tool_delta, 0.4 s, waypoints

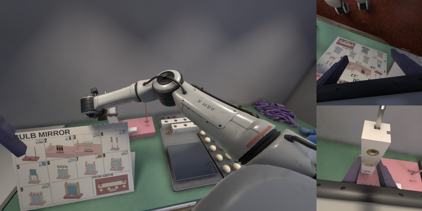R -284 406 520, -13 71 70, 98 -1 19, 44. L -329 187 92, 0 100 0, -80 0 -60, 128. Base. Head -37 33. Camera 567, 0 55 84, 100 0 0

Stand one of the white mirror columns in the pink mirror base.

R488500510500500500512 L500500500 B500500500 E500500
